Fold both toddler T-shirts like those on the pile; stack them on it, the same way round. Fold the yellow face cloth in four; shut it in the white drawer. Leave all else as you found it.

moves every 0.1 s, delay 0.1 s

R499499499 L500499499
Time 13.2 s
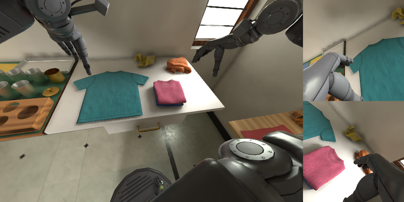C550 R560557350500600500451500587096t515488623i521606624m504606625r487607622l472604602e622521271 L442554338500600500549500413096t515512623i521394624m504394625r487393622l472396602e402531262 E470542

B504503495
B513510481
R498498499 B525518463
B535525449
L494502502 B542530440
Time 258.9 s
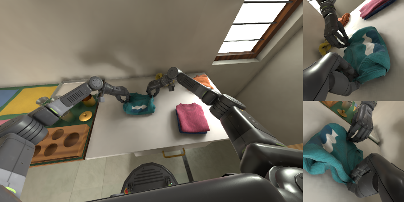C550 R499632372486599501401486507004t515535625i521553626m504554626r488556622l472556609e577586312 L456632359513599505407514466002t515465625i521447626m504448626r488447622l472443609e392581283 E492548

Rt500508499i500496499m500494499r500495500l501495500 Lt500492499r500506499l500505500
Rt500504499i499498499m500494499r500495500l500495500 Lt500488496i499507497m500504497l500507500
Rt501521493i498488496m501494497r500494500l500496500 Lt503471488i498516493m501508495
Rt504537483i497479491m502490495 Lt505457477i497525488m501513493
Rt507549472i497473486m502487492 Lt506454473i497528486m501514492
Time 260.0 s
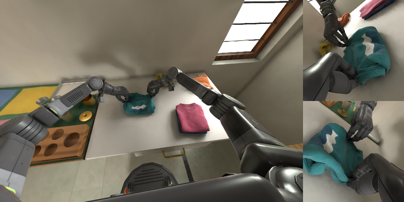C550 R499632373486599501401486507000t516539625i522553626m503549625r488547622l472549609e577586312 L456632359513599505407514466000t516462625i522447626m504450626r488453621l472451609e392582283 E492548

R500487497500500499500i496471485 L499488497
R500478495t506545473 L497478496500500501500
R500470492500500498500 L496470493499500502500
R500466488 L496467490
R500466486500500498500m503489494 L496468488499500502500
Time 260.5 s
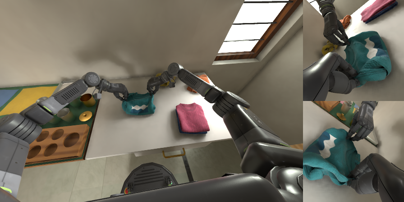C550 R499621370488599501401488507000t516540625i522553626m503547625r488547622l472549609e580582313 L455621357512599504407512466000t516462625i522448626m504450626r488453621l472451609e389577282 E492548

R501470484 L496473487500500502500
R501474483501500499500e513488500 L498478486501500502500e489486494
R502478479502500499500 L499483483501500502500
R503479475503500498500 L500484479502499502500
R504480471503500498500 L500485476502499502500
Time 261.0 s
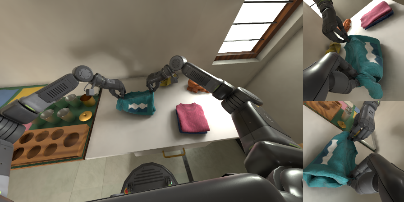C550 R500609360490599503401490507000t516541625i522553627m502547625r488547622l472549609e588576312 L454611349508599506407510466000t516462625i522448626m504450626r488453621l472451609e382570278 E492548

R504480467503500499500 L500486473503500502500
R504483464503500499500 L501488471502500502500
R504486464503500499500 L501490470502500503500
R504489464503500498500 L502493471502500503500
R504492465 L502495471503500502500
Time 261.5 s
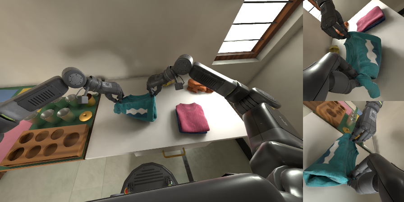C550 R502601344493599509401492507000t516541625i522554627m502547625r488547622l472549609e597574308 L454605336504599510406508466000t516462625i522448626m504450626r488453621l472451609e376567270 E492548

R505496466502500499500 L502498472503500502500
R505501466502499499500e515497490 L501502472
R505506466503499500500 L501506472502501501500
R505511465502499500500 L502509472502501501500
R504515465502499500500 L502512472502501501500e492499484
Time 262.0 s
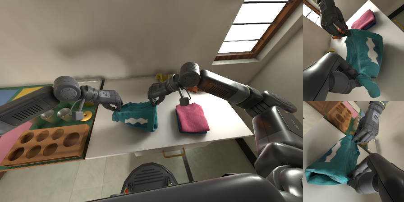C550 R503603327493599514400492506000t516541625i522554627m502547625r488547622l472549609e604574302 L456607323503599515406507467000t516462625i522448626m504450627r488453621l472451609e371567262 E492548

R504517466502498499500 L502515473
R504520468502498499500 L501516475502501501500
R504521471502499500500 L502517477502501501500
R504523475501499500500 L501519478502501501500
R504524478501498500500 L501520481501501501500
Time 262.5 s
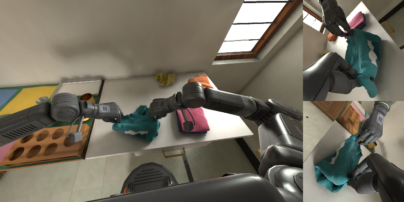C550 R505612313493598517400492504000t516541625i522554627m502547625r488547622l472549609e609578296 L457615311502598518405507469000t516462625i522448626m504450627r488453621l472451609e368568254 E492548

R504527481 L500522484500502501500
R504530485500498499500 L500525487500502501500
R503530487500497499500 L499525489500502500500
R502525492 L499521492
R502518495 L499514496
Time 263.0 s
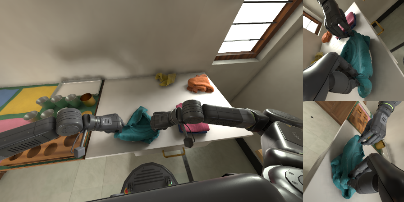C550 R506625306493598518400493500000t516542624i522554627m502547625r488547622l472549609e611584291 L457626304502598518404508472000t516461625i522447626m504450627r488453621l472451609e367572250 E492548

L499507498
L499502500500500501500
hold
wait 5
R503500500499499500500t505542475i495470485r500501500
R505499501498499500500t503527486i497483492m502499497r500505500l498508502
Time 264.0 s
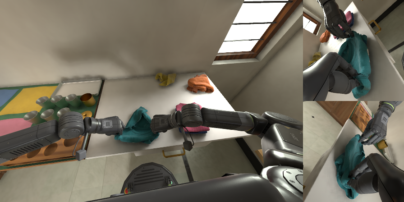C550 R506627305493598518400493500000t516542624i522554627m502547625r488547622l472549609e611585290 L457627303502598518404507472000t516461625i522447626m504450627r488453621l472451609e367572250 E492548

R508496502497500500500t500496498i499505498m500515501r498522503l498517502
R509494502497501500500t499475500i499518499m501527501r499525501l500525500
R509493502498501500500t498470501i501519499m501522501r500524500l501518499
R508493502499501501500i500519498m502518500r501511498
R508492503499502502500t499491500i500509498m501507499r501506499l501507499
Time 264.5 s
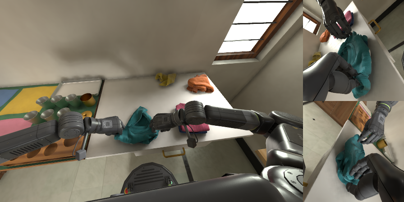C550 R510625306492599514400492501037t515521624i521574626m503572626r487573623l472573610e615581288 L457628304502598518404507472000t516462625i522447626m504450626r488453621l472451609e367572250 E492548

R507491503499502502500t500499500i500501499
R507491503499502502500i500497500
R506491504499502503500i500497501
R506491505499502503500
R505490505499502502500
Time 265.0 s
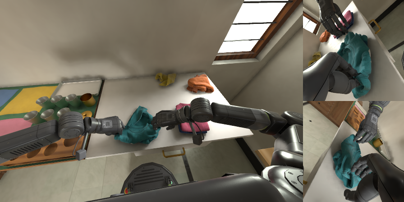C550 R513621308488599513401488505045t515517624i521576625m504577625r488577622l472578609e619577285 L457628304502598518404507472000t516462625i522447626m504450626r488453621l472451609e367572250 E492548

R505490505500502502500
R505489506500502502500
R504489506499502502500
R503489507499502502500
R502491505500502502500
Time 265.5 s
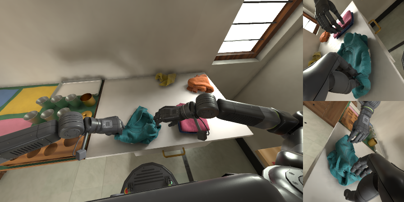C550 R515616310485598512402484508045t515517624i521576626m504577625r488577622l472578609e621574283 L457628304502598518404507472000t516462625i522447626m504450626r488453621l472451609e367572250 E492548

R502493504500502502500
R501496502
hold
hold
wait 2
R499500500
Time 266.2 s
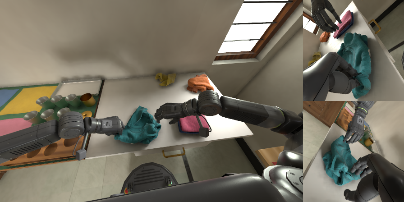C550 R516613312484598512402482510045t515517624i521576626m504577625r488577622l472578609e621573283 L457628304502598518404507472000t516462625i522447626m504450626r488453621l472451609e367572250 E492548

hold
hold
hold
R502497502500501501500t500495500i500506500m500506501r500506500l500506500 L501491502501499500500
R504495504501501503500t500489500i500512500m500511501r500512500l500512500 L502482504503497499500
R507492506501502506500t500488500i500512500m500512500r500512500l501510500 L504470507505495498500
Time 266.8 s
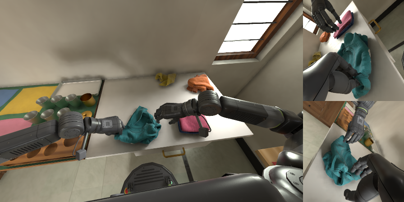C550 R516613312483598513402481511049t515515624i521579626m504579625r488579622l472582609e622572282 L457626304502598519405507471000t516462625i522447626m504450626r488453621l472451609e367572250 E492548

R509491507501503508500 L505462508506494498500
R509490507501504508500l500502499 L506457510507493498500
R509490508502504508500m500501500 L506457511507492498500
R508490508501504508500 L506457511507492498500e501488510
R508491508501504508500 L506457511507493498500
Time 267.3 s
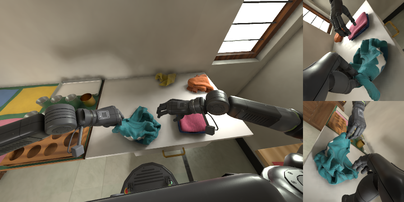C550 R519609316471594516406469515070t515504624i521589626m504589625r488589622l473588609e627567274 L460606309502595530409514461000t516462625i522447626m504450626r488453621l472451609e367567253 E492548

R508491507502504509500 L506458512507493498500
R508492507502504509500 L506458512507493498500
R507492508502503508500 L506458512507493498500
R506492508501503508500 L506458513507493498500
R506492507501503507500 L506459514507493499500
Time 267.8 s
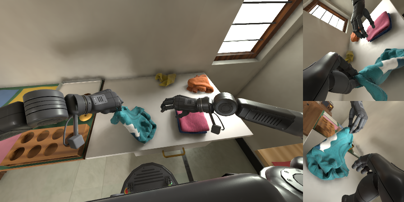C550 R523605320459589521413455520070t515504624i521589626m504589625r488589622l473588610e630563268 L463586316501591542415523453000t516461625i522447626m504450626r488453621l472451609e369562261 E492548

R506493507502503506500 L505459514506494499500
R505493507502503506500 L505458514506494499500
R505494507502503506500 L505458515506494499500
R505493507502503506500 L506459515506495500500e513478522
R505494507502502506500 L506459515506495500500
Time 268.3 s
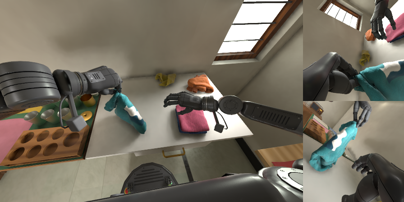C550 R525601324450583526420445523070t515504624i521589626m504589625r488589622l473588610e632561264 L465565323498586551421530447000t516461625i522447626m504450626r488453621l472451609e375554272 E492548

R504494507502502507500 L506459516506495500500
R504494507502503506500 L506458516506494499500
R504494506502503506500 L506460517506494499500
R504494506503503506500 L505460517506494499500
R503495506503502506500 L505460517506495499500t506455473
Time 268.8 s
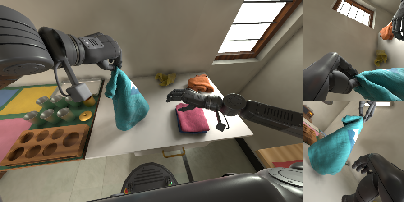C550 R527598327443576531427436525070t515504624i521589626m504589625r488589622l473588610e632562261 L468544332493581559426535443000t516461625i522447626m504451626r488453621l472451609e383543281 E492548

R502495506502502506500 L505459517506495500500
R502495506502502506500 L505460518506495500500
R502496506502503506500 L505461518506494499500e517478510
R502497505502502505500 L504468515505495499500e513480506
R501497503501502504500 L503476511504497500500
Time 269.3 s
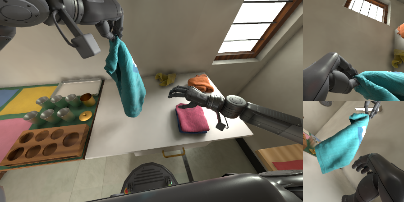C550 R529596331437569536436428525070t515504624i521589626m504589625r488589622l473588610e632569258 L471524341488575565432542440000t516461625i523447626m504452626r488453621l472451609e391532287 E492548

R500498501 L501487505503498500500
L499495501
hold
hold
hold
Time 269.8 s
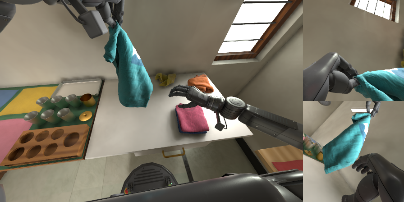C550 R529596331435567537438426525070t515504624i521589626m504589625r488589622l473588610e631571257 L472520343486573567433544439000t516461625i523447626m504452626r488453621l472451609e392531288 E492548

hold
L499500500
R498499499 L498500500
hold
hold
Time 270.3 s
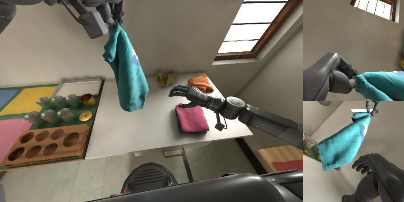C550 R529596331435567537438426525070t515504624i521589626m504589625r488589622l473588610e631571257 L472520343486573567433544440000t516461625i523447626m504452626r488453621l472451609e392531287 E492548

hold
hold
hold
hold
hold
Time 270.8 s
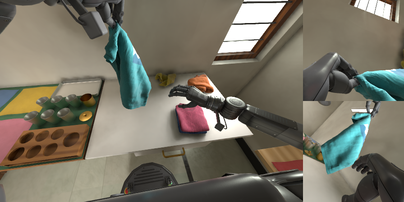C550 R529596331435567537438426525070t515504624i521589626m504589625r488589622l473588610e631571257 L472520343486573567433544440000t516461625i523447626m504452626r488453621l472451609e392531287 E492548

hold
hold
hold
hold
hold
